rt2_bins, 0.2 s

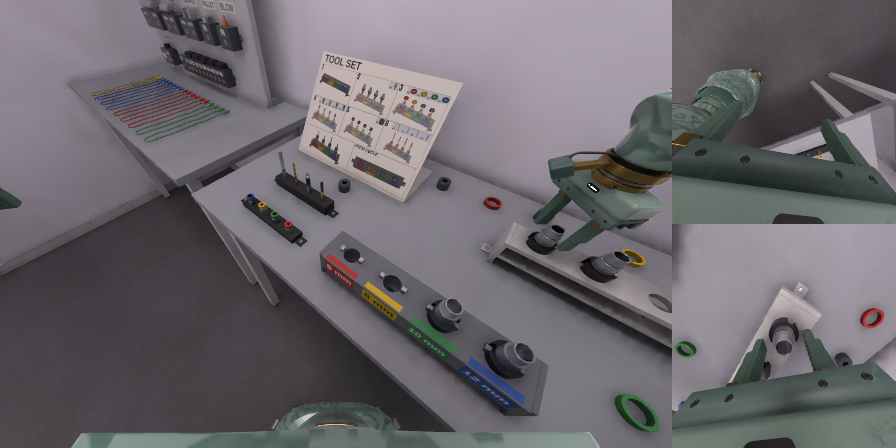R 426 -405 980, 0 0 -100, 100 8 0, 52. L 312 401 1113, 0 1 -100, 98 19 0, 110. Base. Head 0 50. Camera 169 0 1305, 65 0 -76, 0 -100 0

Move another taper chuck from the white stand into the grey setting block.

0 128 128 122 128 128 128 135 128 128 128 128 128 128 0 128 128 128 128 128
